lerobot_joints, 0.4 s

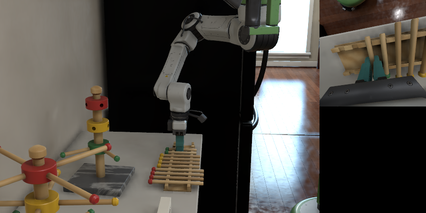R joints 78 92 -134 122 -115 52 -108, 566 -141 24, 0 0 -100, 34 94 0, 11. Torso joints 452. Base. Camera 1017 1441 671, -22 -93 -28, -97 23 -1
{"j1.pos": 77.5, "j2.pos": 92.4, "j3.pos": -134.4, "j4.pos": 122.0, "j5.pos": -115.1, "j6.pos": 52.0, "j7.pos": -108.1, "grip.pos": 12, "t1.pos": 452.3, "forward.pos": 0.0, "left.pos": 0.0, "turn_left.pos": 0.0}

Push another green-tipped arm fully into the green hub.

{"j1.pos": 77.6, "j2.pos": 93.3, "j3.pos": -133.9, "j4.pos": 122.8, "j5.pos": -114.4, "j6.pos": 52.1, "j7.pos": -108.0, "grip.pos": 0, "t1.pos": 452.1, "forward.pos": -0.1, "left.pos": 0.1, "turn_left.pos": 0.0}
